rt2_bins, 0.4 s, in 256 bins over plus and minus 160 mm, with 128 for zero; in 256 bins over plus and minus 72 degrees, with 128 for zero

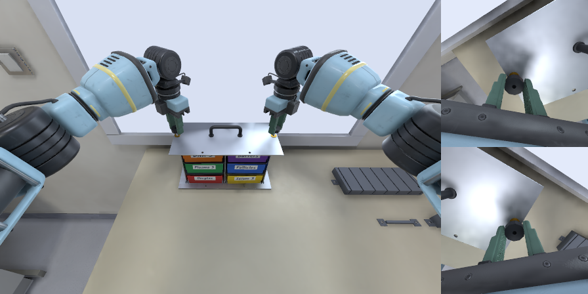R 620 -186 229, -1 0 -100, 64 -77 -1, 30. L 623 148 229, 0 1 -100, -65 -76 0, 30. Base. Head 0 44. Camera 152 0 594, 72 0 -69, 0 -100 0

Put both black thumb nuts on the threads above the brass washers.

0 128 127 125 128 128 128 254 128 128 126 128 128 128 255 128 128 128 128 128
